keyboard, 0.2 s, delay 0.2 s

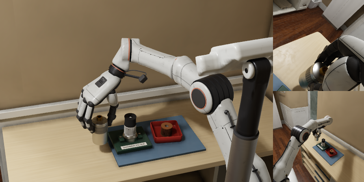R -103 964 1355, 0 100 0, -85 0 -52, 49, tips 22 33 176, 29 104 178, 5 102 178, -18 97 173, -39 100 155. Base. Camera 1095, 1 52 86, 100 -3 0

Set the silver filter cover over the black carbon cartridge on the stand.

> d24 r32 w11 q3 x15
